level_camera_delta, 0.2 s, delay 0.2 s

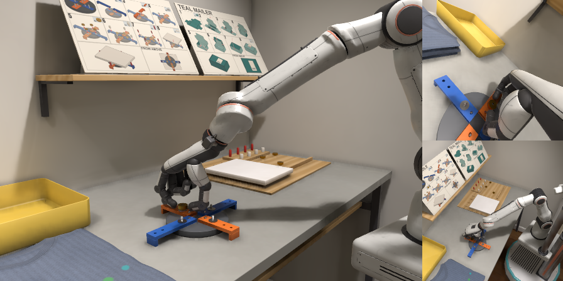R -73 335 852, 0 100 0, -90 0 43, 19, tips 24 38 154, 25 94 156, 9 63 100, -15 58 88, -31 57 78. Base. Camera 358, 0 18 98, 100 0 0

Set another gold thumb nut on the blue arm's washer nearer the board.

R500481500500500500498t501500500i500500500m499499506r500501504l501498506 B500500500
